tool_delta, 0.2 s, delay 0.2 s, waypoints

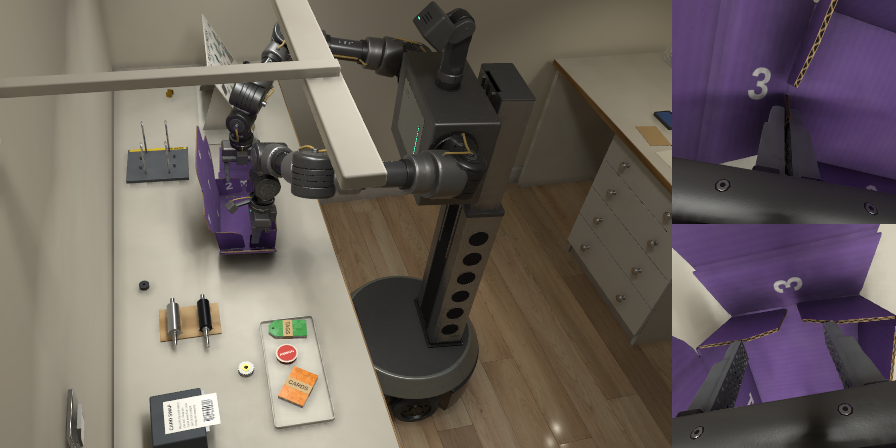R -195 1256 1508, -3 100 0, 98 3 18, 68. L -133 1293 1287, -13 99 -2, -19 0 98, 2. Base. Camera 1341, 5 69 72, 100 -7 0

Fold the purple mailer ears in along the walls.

R500501515495499500502 L502500503500499500524 B500500501
